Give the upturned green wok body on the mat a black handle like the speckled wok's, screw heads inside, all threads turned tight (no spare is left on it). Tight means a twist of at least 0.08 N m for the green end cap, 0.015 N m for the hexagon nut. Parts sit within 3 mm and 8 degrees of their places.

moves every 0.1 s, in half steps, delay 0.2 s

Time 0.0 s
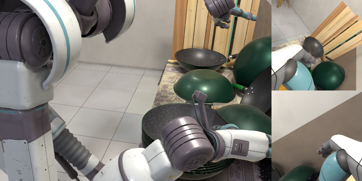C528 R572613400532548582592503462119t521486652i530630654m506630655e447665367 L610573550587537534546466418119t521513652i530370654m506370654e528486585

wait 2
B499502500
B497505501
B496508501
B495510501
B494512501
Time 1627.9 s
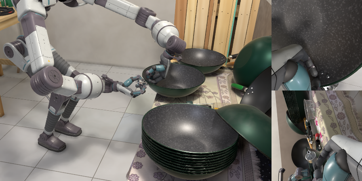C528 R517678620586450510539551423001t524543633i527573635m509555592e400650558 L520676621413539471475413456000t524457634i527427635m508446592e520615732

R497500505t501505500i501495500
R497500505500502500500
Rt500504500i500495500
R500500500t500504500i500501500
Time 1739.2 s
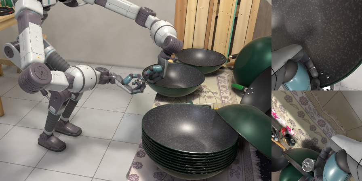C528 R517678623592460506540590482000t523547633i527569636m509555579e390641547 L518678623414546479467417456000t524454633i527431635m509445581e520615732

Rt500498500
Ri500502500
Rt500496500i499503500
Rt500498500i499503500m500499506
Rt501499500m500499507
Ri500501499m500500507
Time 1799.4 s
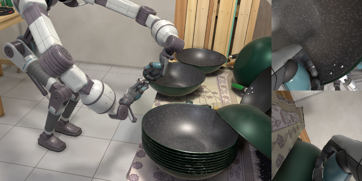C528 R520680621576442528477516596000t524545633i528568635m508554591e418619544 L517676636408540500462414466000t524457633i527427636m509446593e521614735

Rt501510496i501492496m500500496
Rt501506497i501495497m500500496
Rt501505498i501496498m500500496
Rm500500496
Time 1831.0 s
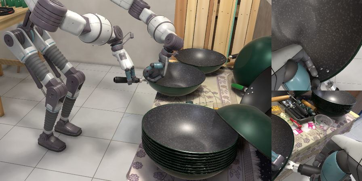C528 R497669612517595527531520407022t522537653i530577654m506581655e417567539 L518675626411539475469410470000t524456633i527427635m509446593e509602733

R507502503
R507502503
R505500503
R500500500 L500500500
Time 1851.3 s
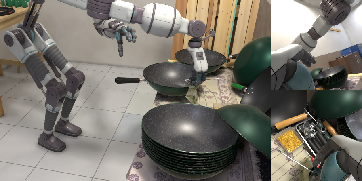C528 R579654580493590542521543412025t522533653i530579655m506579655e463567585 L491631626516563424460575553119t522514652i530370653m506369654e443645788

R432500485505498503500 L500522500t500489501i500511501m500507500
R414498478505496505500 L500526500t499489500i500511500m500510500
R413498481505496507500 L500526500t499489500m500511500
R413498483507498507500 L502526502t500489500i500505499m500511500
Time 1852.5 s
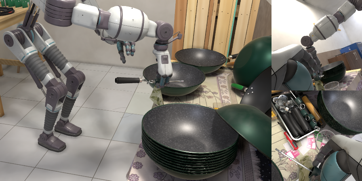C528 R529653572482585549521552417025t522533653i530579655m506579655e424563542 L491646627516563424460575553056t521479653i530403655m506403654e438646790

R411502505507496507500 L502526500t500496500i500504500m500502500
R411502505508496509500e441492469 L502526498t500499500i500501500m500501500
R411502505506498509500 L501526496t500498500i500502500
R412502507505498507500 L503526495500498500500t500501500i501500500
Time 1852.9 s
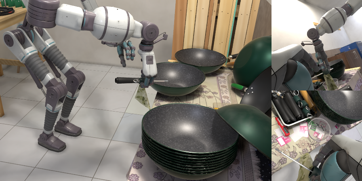C528 R510653573477582552521557420025t522533653i530579655m506579655e409562534 L491652627516563424460575553052t521478653i530406655m506405654e437646790

R412502507505496507500 L503524493
R413500505508496509500 L502522489
R413500505508496509500 L502522489
R414502507505496507500e439490482 L504522487i499500500
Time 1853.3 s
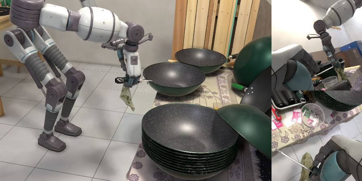C528 R491653574473579555519560423025t522533653i530579655m506579655e395561528 L492657625517562424460575553053t521479653i530406655m506405654e435648787

R414502509505496507500 L505522485
R414502509505498507500 L503522485
R414504509505498507500 L503522485
R414504511505496507500 L503522483
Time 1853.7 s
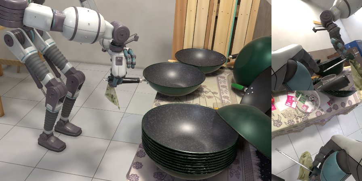C528 R472653576468576557518564425025t522533653i530579655m506579655e381560525 L493662622517562424460575553053t521479653i530406655m506405654e435650784

R415506515505496507500 L503520483
R420508520505498507500e448494494 L503520483
R429510522505498507500e458494496 L505518483
R452510524505498505500e477498498 L507518482
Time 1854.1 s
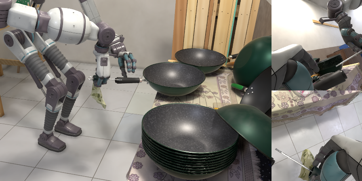C528 R452654581463572559517568428025t522533653i530579655m506579655e368559523 L493667618517563424460575553053t521479653i530406655m506405654e435651780

R474510524503498504500 L506518480
R487508525503498504500 L504518481
R486508523503498504500 L504516481
R489506515 L502510489
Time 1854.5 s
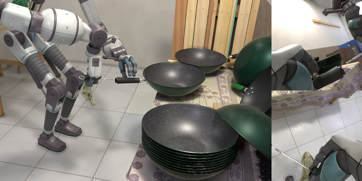C528 R446656585461570560516569430025t522533653i530579655m506579655e365559523 L494671614517562424460575553053t521479653i530406655m506405654e436653776

L499502496
hold
hold
hold
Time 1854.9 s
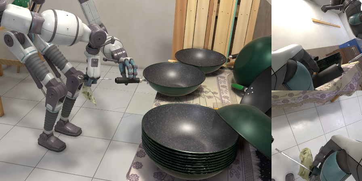C528 R444657587460569560516570430025t522533653i530579655m506579655e365560523 L495672613517563424460575553053t521479653i530406655m506405654e436653774

hold
L500500500
hold
hold
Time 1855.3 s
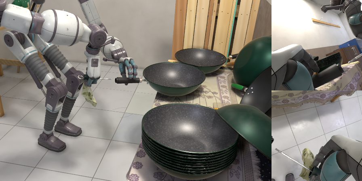C528 R444657587460569560516570430025t522533653i530579655m506579655e365560523 L495672613517563424460575553053t521479653i530406655m506405654e436653774

hold
hold
hold
hold
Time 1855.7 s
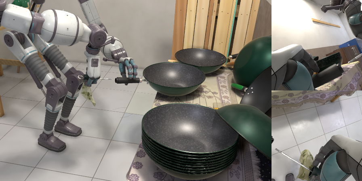C528 R445657587460569560516570430025t522533653i530579655m506579655e365560523 L495672613517563424460575553053t521479653i530406655m506405654e436653774

hold
hold
hold
hold
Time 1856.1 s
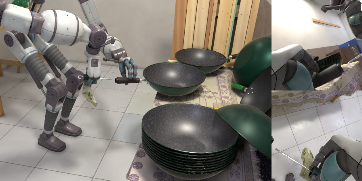C528 R445657587460569560516570430025t522533653i530579655m506579655e365560523 L495672613517563424460575553053t521479653i530406655m506405654e436653774

hold
hold
hold
hold
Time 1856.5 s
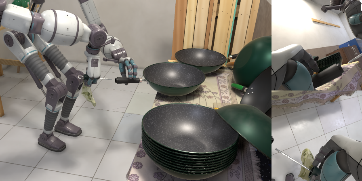C528 R445657587460569560516570430025t522533653i530579655m506579655e365560523 L495672613517563424460575553053t521479653i530406655m506405654e436653774

hold
hold
hold
R511472473499502496500
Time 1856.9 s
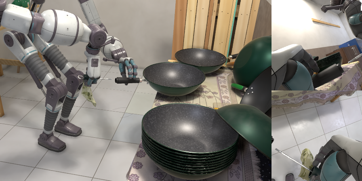C528 R445657587460569560516570430025t522533653i530579655m506579655e365560523 L495672613517563424460575553053t521479653i530406655m506405654e436653774

R524448446496504493500
R542442445494504489500
R557452458493504487500
R575460469493506485500
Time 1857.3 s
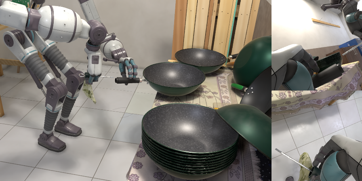C528 R451647578466573559519567428025t522533653i530579655m506579655e362557522 L494672613517563424460575553053t521479653i530406655m506405654e436653774

R587466476493506483500e537488501
R592468482492506481500e543488502
R593470485492506481500e545496503
R593476487491506484500e554500505
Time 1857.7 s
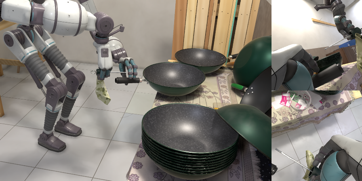C528 R468641573476579557523561424025t522533653i530579655m506579655e369554523 L495672613517563424460575553053t521479653i530406655m506405654e436653774

R594482491491506484500e556500507
R597488497493506483500e561502510
R598492499493506483500e562504512
R598492499493508483500e562506514
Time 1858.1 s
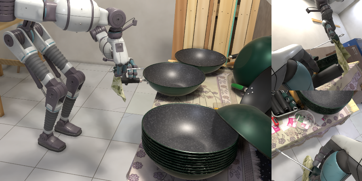C528 R489637570488584553526554420025t522533653i530579655m506579655e381554524 L495672613517563424460575553053t521479653i530406655m506405654e436653774

R598492499493508483500e562506516
R598494499493506483500e563506518
R598494501491506484500
R598494501491506484500
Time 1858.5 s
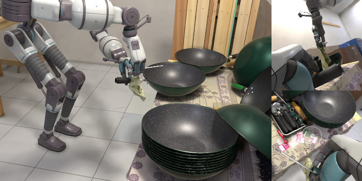C528 R514635570502588548528545416025t522533653i530579655m506579655e395556528 L495672613517563424460575553053t521479653i530406655m506405654e436653774

R598494501493506483500
R597494505493506483500
R596494511493506483500
R597494517493506483500e568504535
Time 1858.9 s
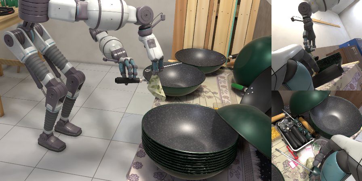C528 R533634570512589543529539412025t522533653i530579655m506579655e410558533 L495672613517563424460575553053t521479653i530406655m506405654e436653774

R596496522493506483500e569502539
R596494524493506485500
R596496524493506485500
R597496525493506485500
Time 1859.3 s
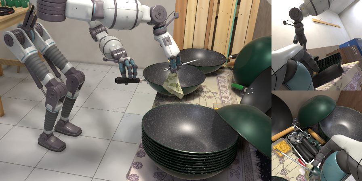C528 R557632574524589538529531409025t522533653i530579655m506579655e425558542 L495672613517563424460575553053t521479653i530406655m506405654e436653774

R597496525493506485500
R597496525493506483500
R590496523493506485500
R554498514494504491500
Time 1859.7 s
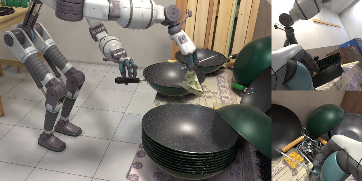C528 R579632579535588533529523407025t522533653i530579655m506579655e440561553 L495672613517563424460575553053t521479653i530406655m506405654e436653774

R517500505
hold
R498500498
hold
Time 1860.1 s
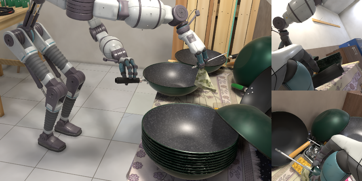C528 R583631580538587531528521406025t522533653i530579655m506579655e445561558 L494672613517563424460575553053t521479653i530406655m506405654e436653774

hold
hold
hold
hold
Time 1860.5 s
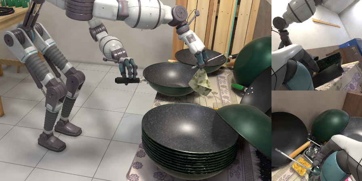C528 R583631580538587531528521406025t522533653i530579655m506579655e445561558 L495672613517563424460575553053t521479653i530406655m506405654e436653774

hold
hold
hold
hold
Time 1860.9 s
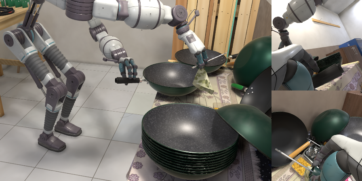C528 R583631580538587531528521406025t522533653i530579655m506579655e445561558 L495672613517563424460575553053t521479653i530406655m506405654e436653774

hold
hold
hold
hold
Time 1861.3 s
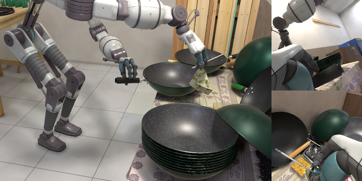C528 R583631580538587531528521406025t522533653i530579655m506579655e445561558 L495672613517563424460575553053t521479653i530406655m506405654e436653774

hold
hold
hold
hold
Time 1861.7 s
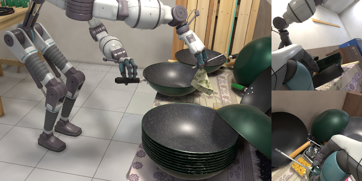C528 R583631580538587531528521406025t522533653i530579655m506579655e445561558 L495672613517563424460575553053t521479653i530406655m506405654e436653774

hold
hold
hold
hold
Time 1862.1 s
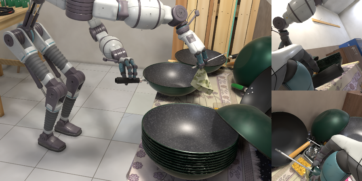C528 R583631580538587531528521406025t522533653i530579655m506579655e445561558 L495672613517563424460575553053t521479653i530406655m506405654e436653774

hold
hold
R500504500 L500498500
R500512500e500514498 Le505508503
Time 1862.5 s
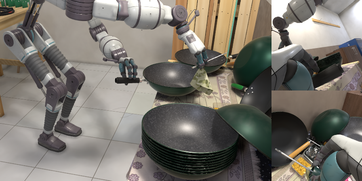C528 R583631580538587531528521406025t522533653i530579655m506579655e445561558 L495672613517563424460575553053t521479653i530406655m506405654e436653774

R500520500e500528498 Le507516503
R500528500e499536496 Le505522503
R500528500e499536496 Le507526503
R498534500e499542496 Le509530502
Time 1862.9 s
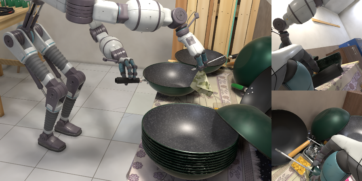C528 R583636580538587531528521406025t522533653i530579655m506579655e445566558 L495672613517563424460575553053t521479653i530406655m506405654e437656775

R500536500e501544496 L500496500e509532502
R502538500e501546496 Le509534502
R500538500e501548496 Le509536502
R500538500e501548494 Le511536502
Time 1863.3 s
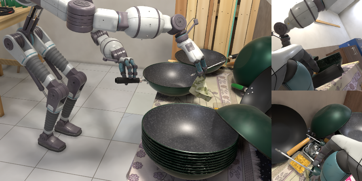C528 R583645580538587531528521406025t522533653i530579655m506579655e445576557 L495672613517563424460575553053t521479653i530406655m506405654e438663775

R500538500e501546494 L500500500e511536502
R500536502e501544496 Le508534500
R502530502e501538496 Le508530500
R502522500e501532496 L500500500e508526498
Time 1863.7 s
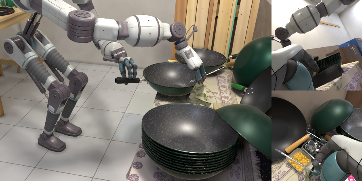C528 R583652580538588531528521406025t522533653i530579655m506579655e445586556 L495672613517563424460575553053t521479653i530406655m506405654e440670776

R500518500e499526496 Le506520499
R500512500e500520498
Re500512500
hold
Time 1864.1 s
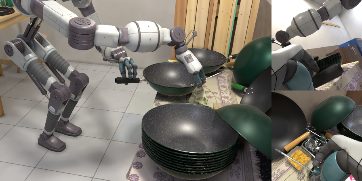C528 R583656580538587531528521406025t522533653i530579655m506579655e445592555 L495672613517563424460575553053t521479653i530406655m506405654e442675775

hold
hold
hold
hold
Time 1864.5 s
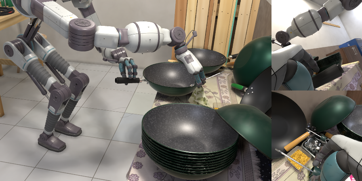C528 R583656580538587531528521406025t522533653i530579655m506579655e445593555 L495672613517563424460575553053t521479653i530406655m506405654e442675776

hold
hold
hold
hold
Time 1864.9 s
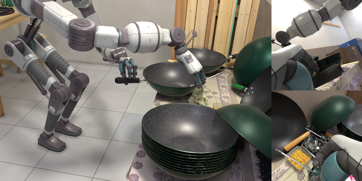C528 R583656580538587531528521406025t522533653i530579655m506579655e445593555 L495672613517563424460575553053t521479653i530406655m506405654e442675775

hold
R502500500
R515498493502502498500
R527498484502504498500
R535500481502504498500
R536500478501504496500
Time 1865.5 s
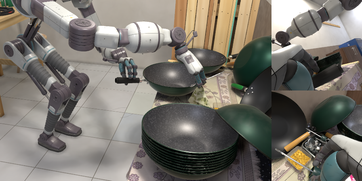C528 R585656579539587531527521406025t522533653i530579655m506579655e447593557 L495672613517563424460575553053t521479653i530406655m506405654e442675775

R535498479501506496500
R535498481
R535498481502504498500
R535500481501506496500
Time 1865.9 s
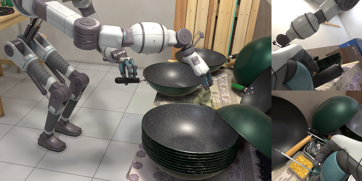C528 R594656574541586531524522406025t522533653i530579655m506579655e452593562 L495672613517563424460575553053t521479653i530406655m506405654e442675775

R533500479501506496500
R531504482501504496500
R525512485499504496500
R516524491
